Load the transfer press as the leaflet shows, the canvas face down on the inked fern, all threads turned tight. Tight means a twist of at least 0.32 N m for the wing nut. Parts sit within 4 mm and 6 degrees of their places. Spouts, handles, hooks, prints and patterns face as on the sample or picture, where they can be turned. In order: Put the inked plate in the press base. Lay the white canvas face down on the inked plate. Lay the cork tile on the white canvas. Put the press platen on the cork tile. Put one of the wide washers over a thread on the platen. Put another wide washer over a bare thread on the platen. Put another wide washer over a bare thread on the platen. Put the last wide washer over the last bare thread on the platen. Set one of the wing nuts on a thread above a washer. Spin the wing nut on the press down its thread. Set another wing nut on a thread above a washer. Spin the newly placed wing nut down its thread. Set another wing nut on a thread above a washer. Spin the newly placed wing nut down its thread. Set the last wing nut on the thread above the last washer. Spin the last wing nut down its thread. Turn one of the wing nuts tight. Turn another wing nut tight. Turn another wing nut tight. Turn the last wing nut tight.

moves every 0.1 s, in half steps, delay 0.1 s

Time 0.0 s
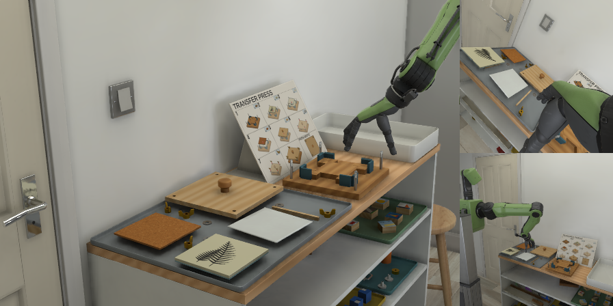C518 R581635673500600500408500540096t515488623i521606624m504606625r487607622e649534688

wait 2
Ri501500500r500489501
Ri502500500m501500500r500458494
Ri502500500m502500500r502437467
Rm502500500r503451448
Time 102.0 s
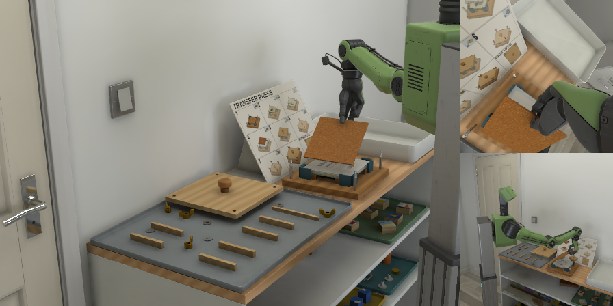C518 R579646766467573440543568560000t514538624i523552624m506553625r490543556e617605715

R501524497501502502500
R501522497503500501500
R501520497
R501514497
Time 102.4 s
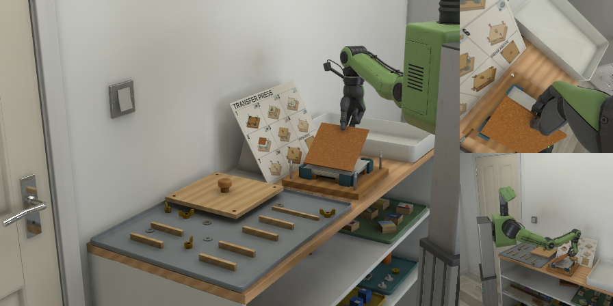C518 R580650766467574441543568560000t514538624i523552624m506553625r490543556e617609713

hold
hold
hold
R498504501t502511496i499497499m500496499
R497510503t499500500i500499500m500499500
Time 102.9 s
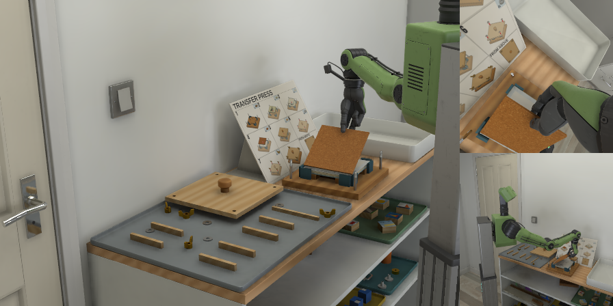C518 R580651766467574441542568560001t514537624i523552625m506553625r490543556e617609713

R500512506505500503500t500499500i500502500m500502500
R505512509509500503500t500498500i500503500m500503500
R512514511509500503500t500498500i500504500m500504500
R513518515509500501500t500493500i500509500m500509500r500499502
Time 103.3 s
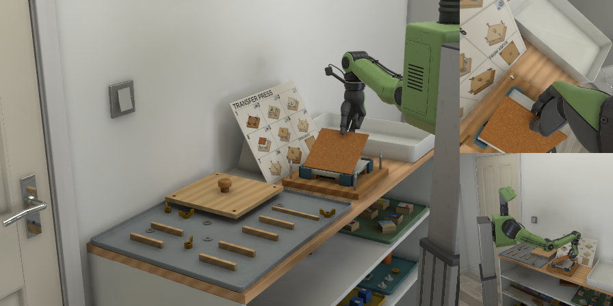C518 R581654768465576445541565563007t514534624i523556625m507556625r490543556e619611712

R510528514t500494500i500508500m500509500r500498506
R505538511t501496500i500506500r500497507
R504542507i501503500r500498506
R504540505502500499500r500500504
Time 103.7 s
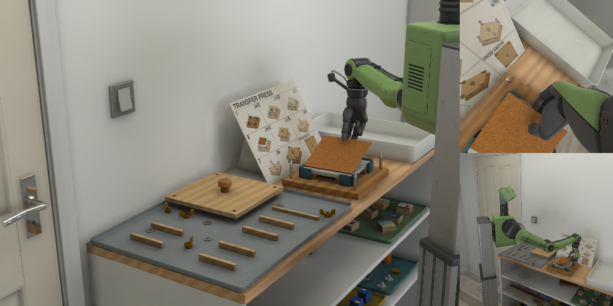C518 R582661770465577446541564565021t515529624i523564625m507565625r490540563e620612713

R503534501r500500503
R502526499
R501520502r500500501
R501518504
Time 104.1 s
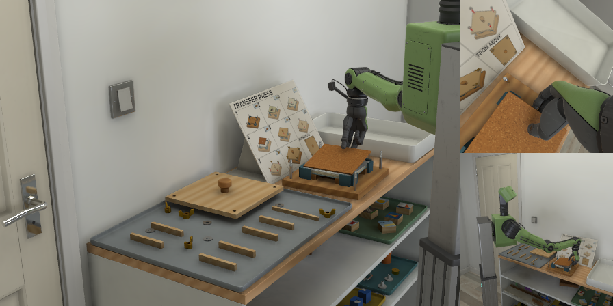C518 R582668771465577447541564565022t515528624i524565625m507565625r490540566e620612712

R501514504
R504512505
R504512505502500499500
R504512505
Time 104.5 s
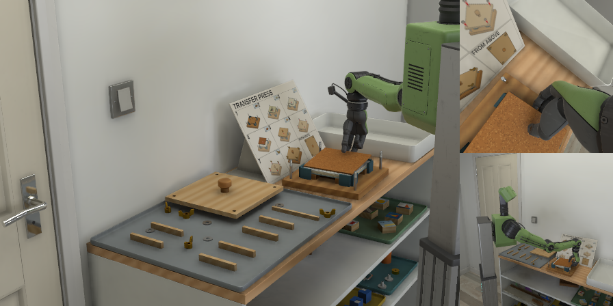C518 R583670772465577447541563566021t515528624i524565625m506563624r490540566e621611713

R504512505m500503501
R504510505
R505504509m500501500
R507498510502500499500
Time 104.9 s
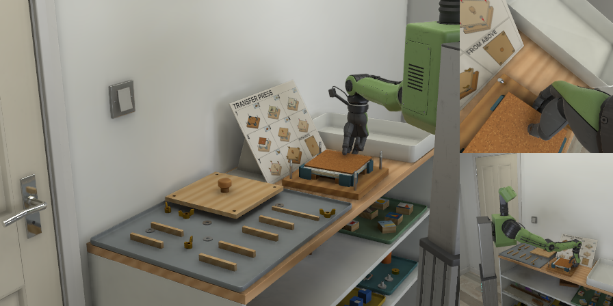C518 R584672773466578447541563566022t515528624i524565625m506566625r490540566e621610714

R507490508
R504484505500500500500
R500486500
R499490496
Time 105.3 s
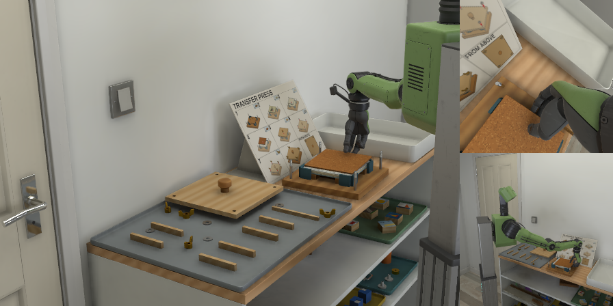C518 R585669774466578448541563566022t515528624i524565625m506566625r490540566e621609715

R498496492497500499500
R495498491
R493500492498500501500
R493502492
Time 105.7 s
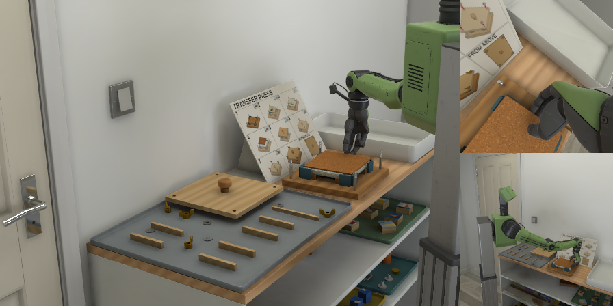C518 R584669773466577447542563565022t515528624i524565625m506566625r490540566e621610714

R493500492
R495500491
R496500493
R499496498
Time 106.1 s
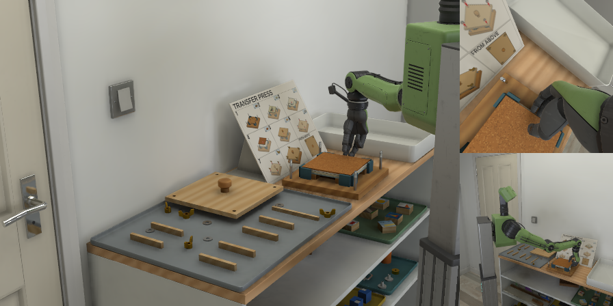C518 R583669771465577447541564565022t515528624i524565625m506566625r490540566e621612713

R504482507
R509468514502500499500
R509458514
R507458508
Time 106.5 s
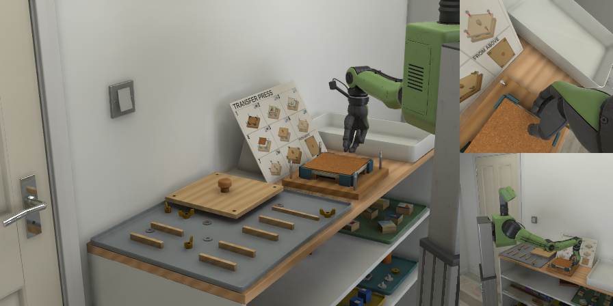C518 R584663773466578447541563566022t515528624i524565625m506566625r490540566e621610714

R503472503
hold
hold
hold
hold
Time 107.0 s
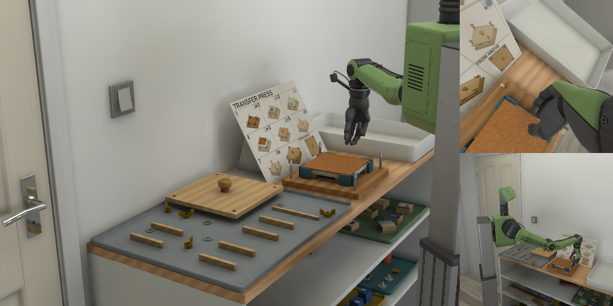C518 R585660774466578447542563566022t515528624i524565625m506566625r490540566e621609715

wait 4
R507490502503492501500t500492500i500508500m500508500
R516482505507482502500t500486500i500514500m500514500
R526480511513474502500m500512500
R534484515520468502500
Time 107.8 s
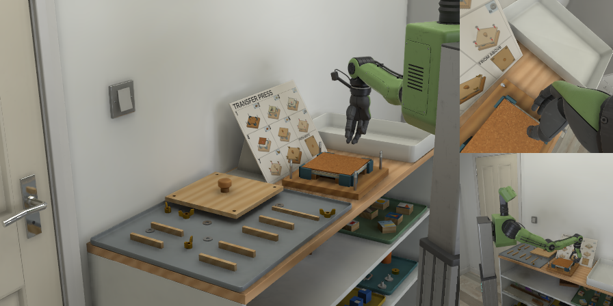C518 R587657775470579447535561571042t515519624i524575625m506576625r490540566e623612714

R539486517528464502500
R543490516532460501500
R546490513537460497500
R547492511538460495500
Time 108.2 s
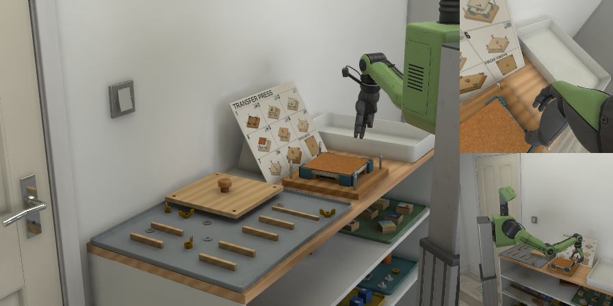C518 R596655779482589458513544589050t515514624i524579625m506580625r490540566e630621709

R550492507539462492500
R549492504541466489500
R544494501538470488500
R537496499532476490500
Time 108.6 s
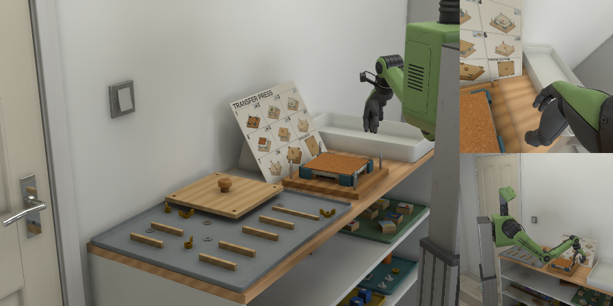C518 R607654781496599484489516598050t515514624i524579625m506580625r490540566e638632701

R527498500525484492500
R517500501518492497500
R509500501510498499500
hold
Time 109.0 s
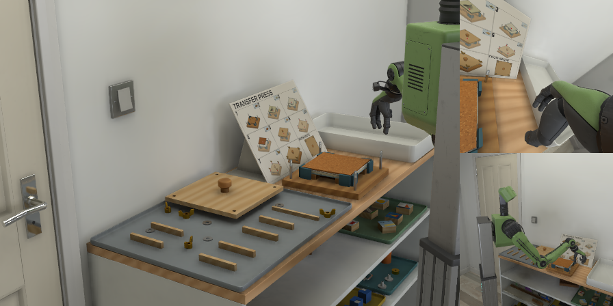C518 R613653782502600500479500598050t515514624i524579625m506580625r490540566e642637696

R500500500500500500500
hold
hold
R500492500e500492500
R500480500e500480500
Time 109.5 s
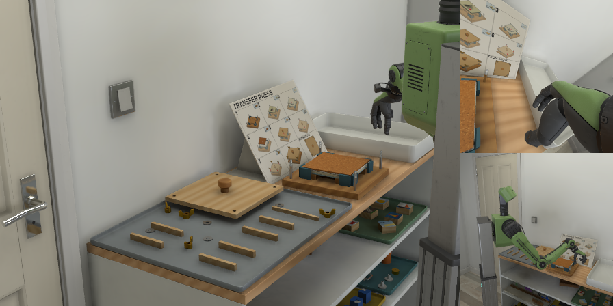C518 R613653782502600501479499598050t515514624i524579625m506580625r490540566e642636696

R498464501e500466500
R500454500e499458503
R500446500e499454504
R500452500e501456502
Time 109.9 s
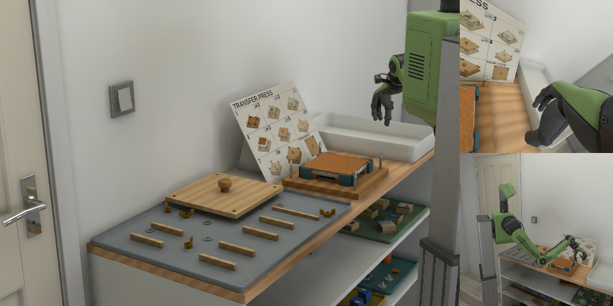C518 R613644782502600501480499598050t515514624i524579625m506580625r490540566e642628697

R500458500e500458500
R500462500e499460498
R500460500e500460500
R500460500e500460500
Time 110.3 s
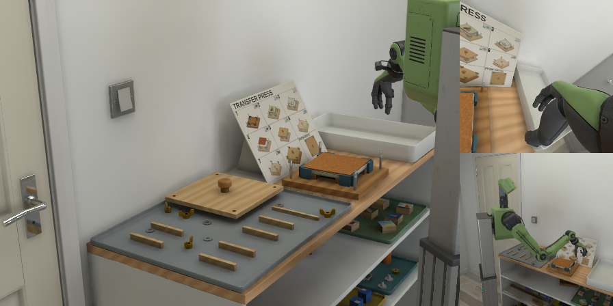C518 R613634782502600501480499598050t515514624i524579625m506580625r490540566e642619697

R500458500e500460500
R500458500e500460500
R500460500e500460500
R500462500e501460497
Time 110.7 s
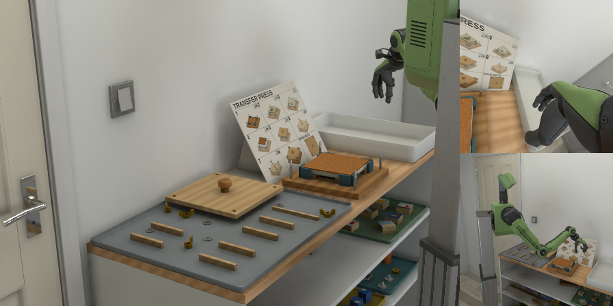C518 R613626782502600501480499598050t515514624i524579625m506580625r490540566e642611697

R500470500e501462496
R500482500e503472495
hold
hold
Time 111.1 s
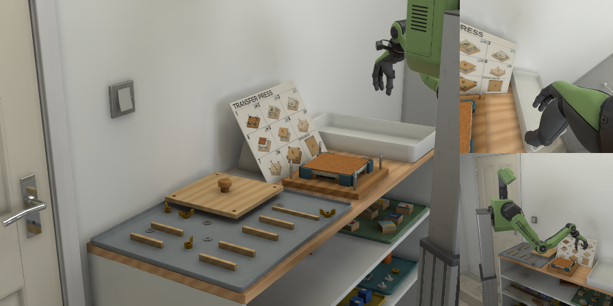C518 R613622782502600501480499598050t515514624i524579625m506580625r490540566e642605696

hold
hold
hold
B500500503
B500500510
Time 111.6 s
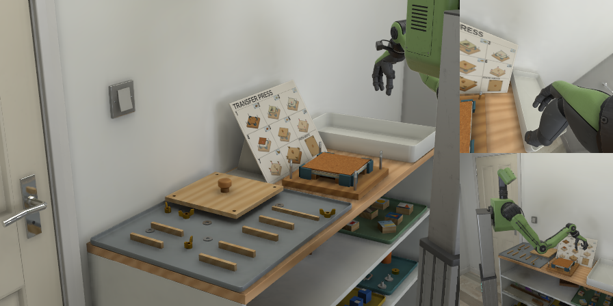C518 R613622782502600501480499598050t515514624i524579625m506580625r490540566e642605697

B500500521
R497500499 B500500532
R496500499 B500500542
B500500552
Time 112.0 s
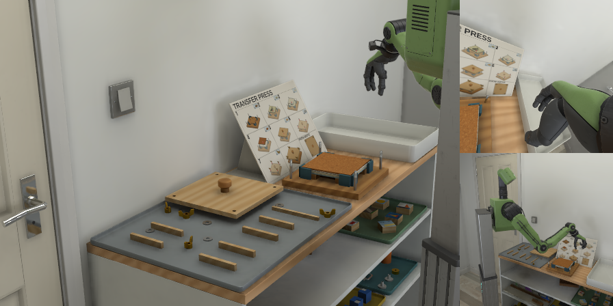C518 R598622781501600501471499596050t515514624i524579625m506580625r490540566e635605698

B500500560
R498498501 B500500567
B500500573
R497500499 B500500577
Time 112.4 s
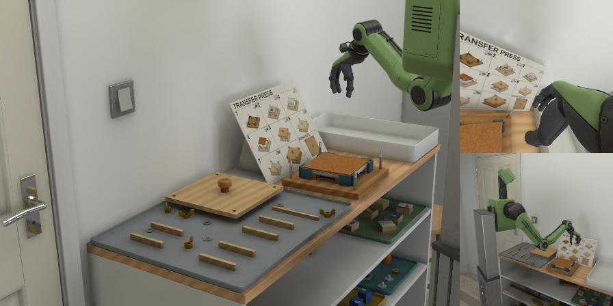C518 R571622775501600501456499590050t515514624i524579625m506580625r490540566e618605700

B500500580
B500500581
B500500581
B500500579
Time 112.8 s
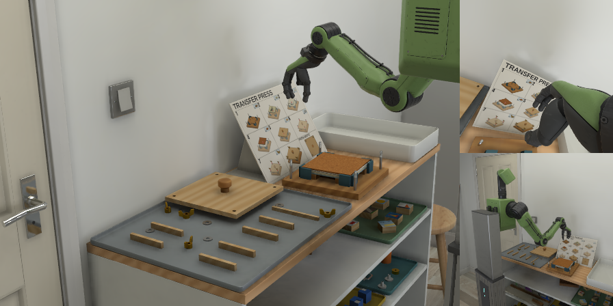C518 R534622760501600501436500577050t515514624i524579625m506580625r490540566e598605698

B500500576
B500500572
B500500565
B500500558
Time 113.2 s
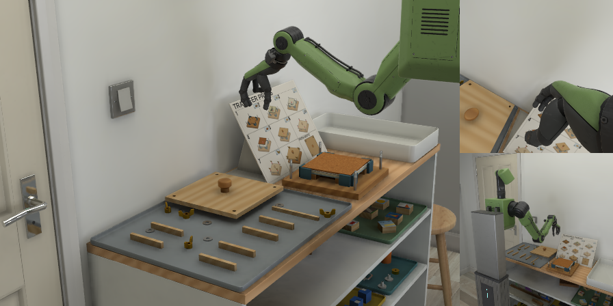C518 R505622738501600502421500561050t515514624i524579625m506580625r490540566e581605692

B500500549
B500500539
R503498501 B500500529
B500500518
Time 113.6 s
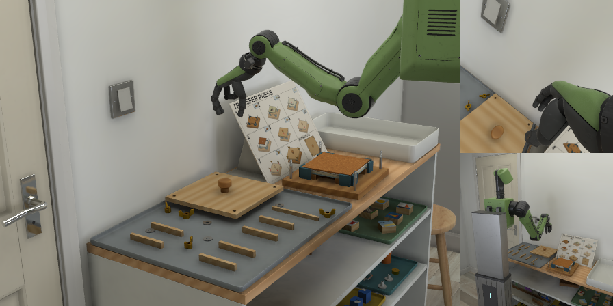C518 R489622721500600502413500549050t515514624i524579625m506580625r490540566e572605687

hold
R503500501
hold
R500500500
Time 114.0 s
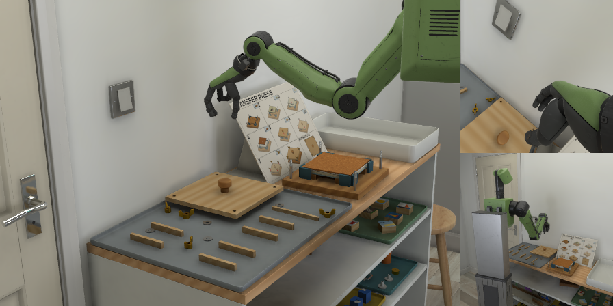C518 R487621719500600502412499548050t515514624i524579625m506580625r490540566e571605686

hold
hold
hold
hold
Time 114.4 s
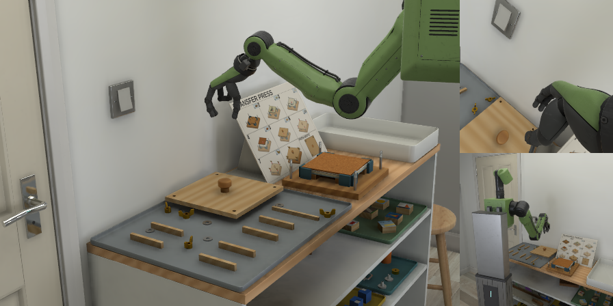C518 R487622719500600502412499548050t515514624i524579625m506580625r490540566e571605686

R497514499
R493534498501498502500
R491564497500496500500
R490590495
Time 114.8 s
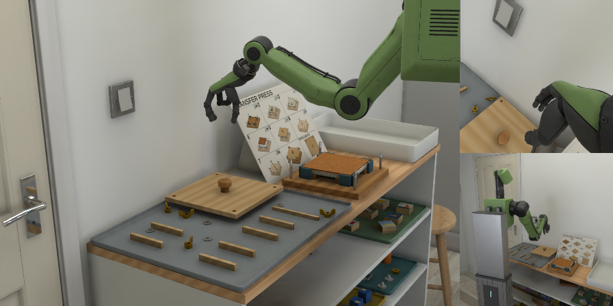C518 R486629719500600502411499546050t515514624i524579625m506580625r490540566e573606685

R492612494500496500500
R494618494500496500500
R498610494
R503592495501498502500
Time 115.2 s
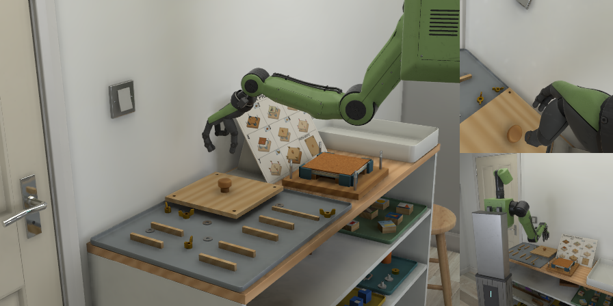C518 R485655717501600501410500544050t515514624i524579625m506580625r490540566e575609682

R506572494
R506552494500500500500
R503526497
R500508500500500500500
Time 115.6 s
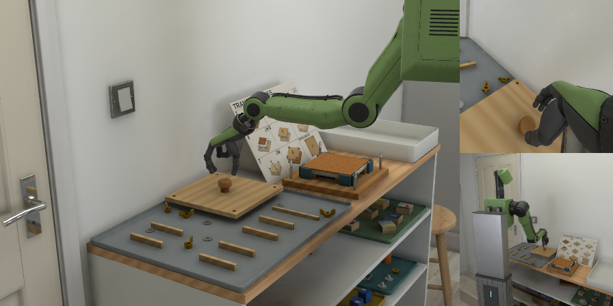C518 R486664716500600501410500543050t515514624i524579625m506580625r490540566e577610681

R500500500
hold
hold
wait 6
R502516499500502500500
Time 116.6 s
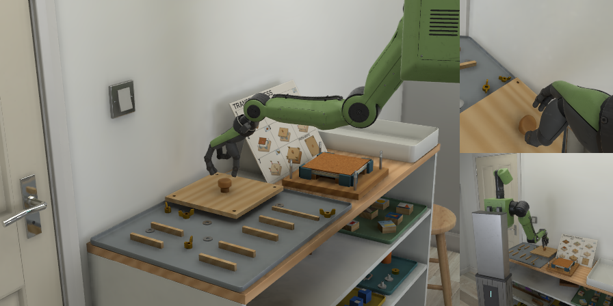C518 R486664716500600501410500543050t515514624i524579625m506580625r490540566e577610681

R504530501498502501500
R504532501
R503526501
R500524500
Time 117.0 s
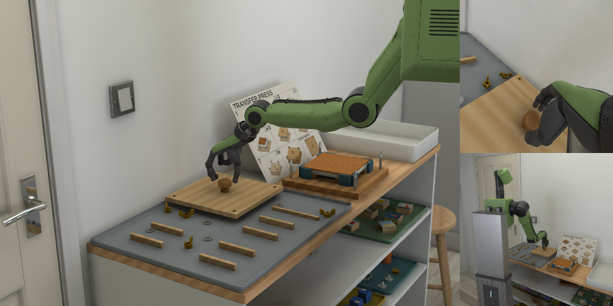C518 R487670717500600500410500544050t515514624i524579625m506580625r490540566e577610681

R500522500
R500520500
R500518500
R499512498
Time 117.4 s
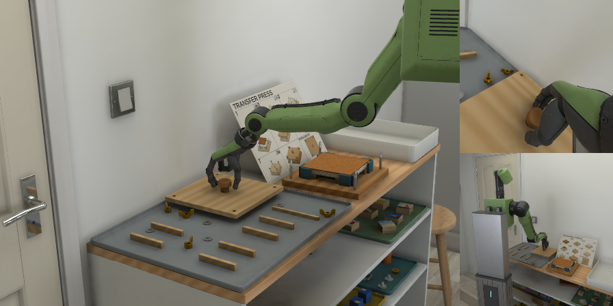C518 R487675717500600500410500544050t515514624i524579625m506580625r490540566e575609682

hold
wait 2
Rt500506500i500495500m500495500
hold
Ri500495500m500495500
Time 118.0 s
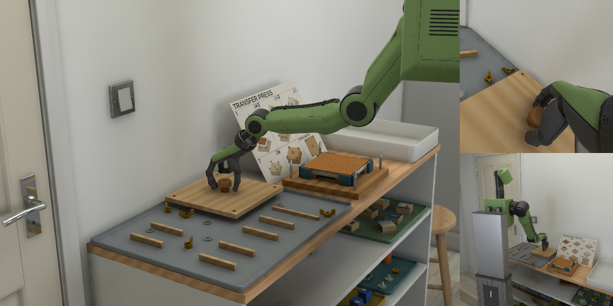C518 R487675716500600500410500544042t515518624i524575625m506576625r490540566e575609682

Rt500504500i500496500m500495500
Rt500503500i500496500m500495500
Rt500503500i500496500m500495500
Rt500504500i500496500m500495500
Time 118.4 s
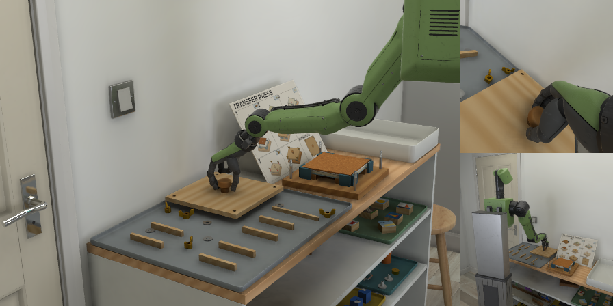C518 R487675716500600500410500544034t515522624i524571625m506571625r490540566e575609682

Rt500504500i500496500m500495500
Rt500501500i500496500m500495500
Rt500502499i499500500m500499499
Rt500509498i499498499m500497498r500500498
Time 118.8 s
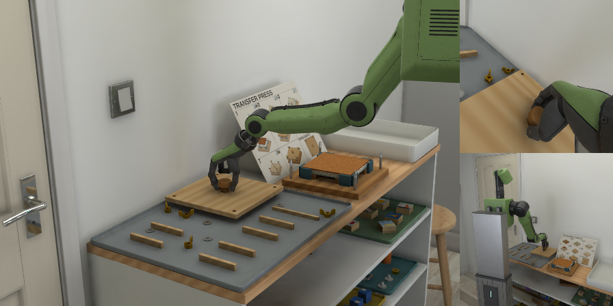C518 R487675716500600500410500544029t515523624i524568625m506566626r490540566e575609682

Rt501516496i499495498m500495497r500500497
Rt501517496i499493499m499493498r500500497
R500498500i499493499m499492498r500500497
R500496500r500500497
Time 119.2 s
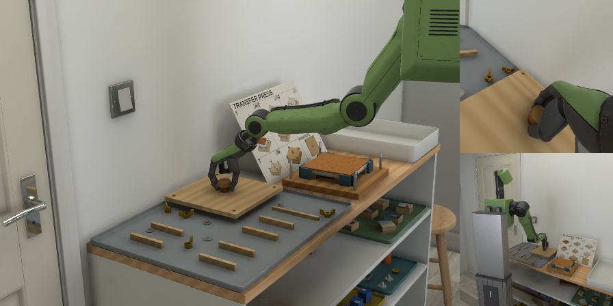C518 R487675716500600500410500544025t515527624i524568625m506566625r490540562e575609682

R500494500i499491498r500500497
R500490500m500493497r500501497
R500488500
R500486500i499492498r500501497
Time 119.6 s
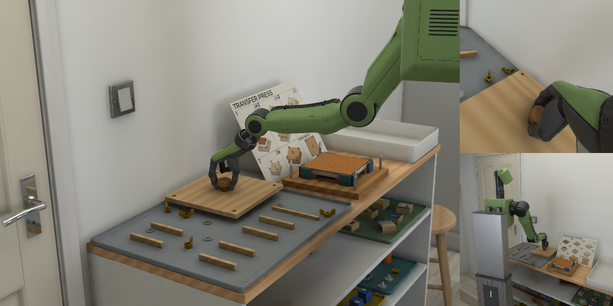C518 R487674717500600500410500544024t515527624i524567625m506565625r490541559e576609681

R500484500500502500500
R500478500
R500472500r500501499
R500468500
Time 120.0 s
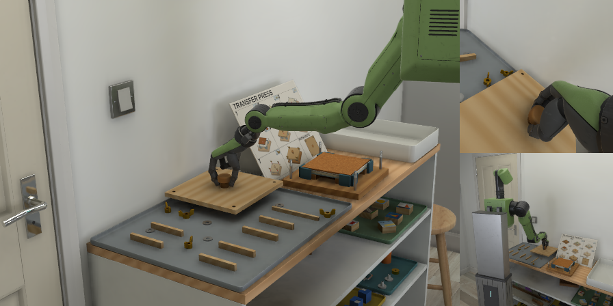C518 R487670717500600500411500545024t515527624i524567625m506565625r490542556e577610681

R500466500
R500466500
R502468499
R504478499
